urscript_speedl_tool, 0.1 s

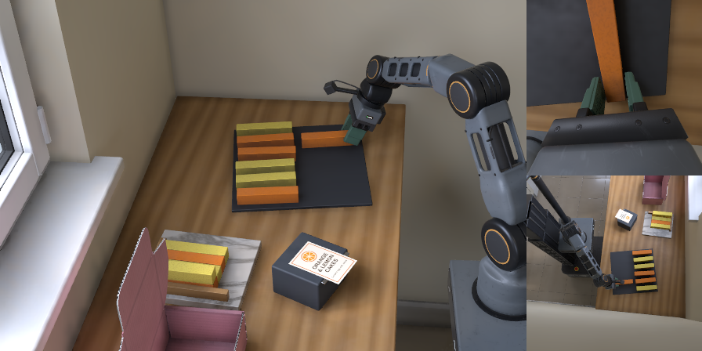R 147 1258 1763, -42 91 -2, -4 0 100, 34. Camera 1292, -3 61 79, 100 6 0

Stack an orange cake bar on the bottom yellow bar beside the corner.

speedl(in_tool([0.000, 0.003, 0.008, 0.00, 0.00, 0.00]), a=5)
rq_move(164)
